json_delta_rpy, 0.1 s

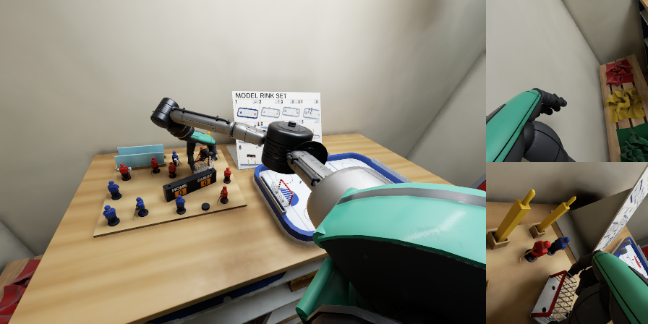R 581 -380 56, -17 -1 -99, 2 -100 1, 48, tips 15 3 125, 15 89 125, 6 43 74, -10 40 66, -21 39 60. L 314 463 233, 0 0 -100, -100 0 0, 96, tips 15 12 123, 21 -106 124, 4 -106 125, -13 -107 122, -28 -104 102. Base. Head -46 29. Camera 127 -65 439, 54 -63 -56, -71 -70 10

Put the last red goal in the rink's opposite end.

{"right": {"position": {"x": 0.1, "y": 0.0, "z": 1.6}, "grip": 0.34, "index": {"index_x": 0.0, "index_y": 1.5, "index_z": 0.0}}}
